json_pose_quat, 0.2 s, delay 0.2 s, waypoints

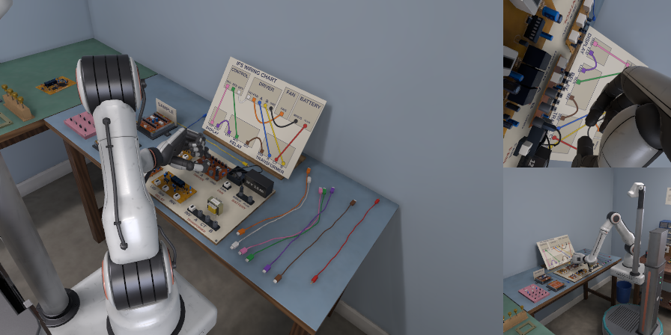R 536 267 926, 67 -68 -28, 71 70 1, 7, tips 24 46 155, 25 88 157, 9 61 105, -14 57 94, -30 55 85. Base. Camera -134 -354 1719, 62 42 -66, 63 -77 11
{"arm": {"position": [0.536, 0.267, 0.926], "rotation": [0.555, 0.312, 0.737, -0.228], "gripper": 0.007, "thumb": [0.024, 0.046, 0.155], "index": [0.025, 0.088, 0.157], "middle": [0.009, 0.061, 0.105], "ring": [-0.014, 0.057, 0.094], "little": [-0.030, 0.055, 0.085]}, "base": [0.000, 0.000, 0.000]}

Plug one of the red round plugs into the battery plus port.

{"arm": {"position": [0.569, 0.217, 0.971], "rotation": [0.525, 0.445, 0.703, -0.178], "thumb": [0.024, 0.046, 0.154], "index": [0.025, 0.087, 0.157], "middle": [0.009, 0.062, 0.105], "ring": [-0.014, 0.057, 0.093]}, "base": [0.000, 0.000, 0.001]}
